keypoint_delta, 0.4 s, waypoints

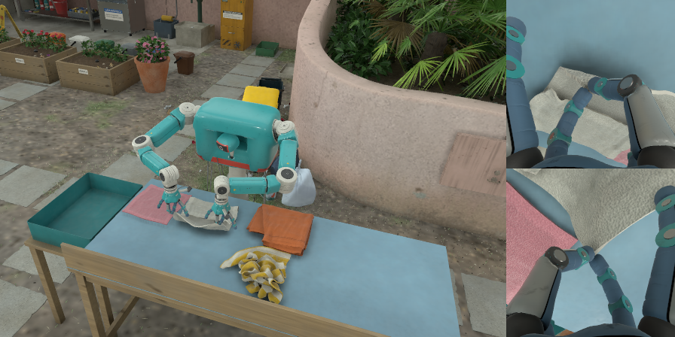R -321 1193 1450, 2 100 2, -34 3 -94, 0, tips 0 -4 122, 75 0 122, 0 8 123, -78 0 121. L -90 1197 1385, -2 100 3, -41 2 -91, 0, tips 0 6 121, 75 0 122, 0 -7 120, -76 0 122. Base. Camera 2095, 3 54 84, 100 -5 0

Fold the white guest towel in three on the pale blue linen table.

R507480531499500493499498493t500521484i500500500m500468473r500500500 L509480528495499497498500496t500482487i500500500m500526480r500500500 B500500500
